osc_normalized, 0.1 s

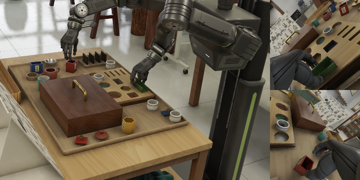R 622 -280 886, 0 0 -100, 61 80 0, 47, tips 13 10 105, 20 69 105, 5 69 105, -9 34 56, -18 33 50. L 384 -31 853, 0 0 -100, -98 -17 0, 26, tips 13 -20 104, 19 -59 105, 5 -59 105, -9 -36 47, -18 -35 43. Base. Camera 978 1397 1614, -33 -82 -46, -94 33 9

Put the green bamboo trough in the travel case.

[0.000, 0.001, -0.048, 0.000, 0.000, 0.000, -0.17, 0.000, 0.000, 0.000, 0.000, 0.000, 0.000, 0.000, 0.000, 0.000, 0.000, 0.000, 0.000, 0.000, 0.000, 0.000, -0.001, -0.002, -0.018, 0.000, 0.000, 0.000, 0.73, 0.000, -0.022, -0.006, 0.001, 0.013, -0.003, 0.000, 0.009, -0.003, 0.000, 0.000, 0.000, 0.000, 0.000, 0.000, 0.000, 0.000, 0.000]
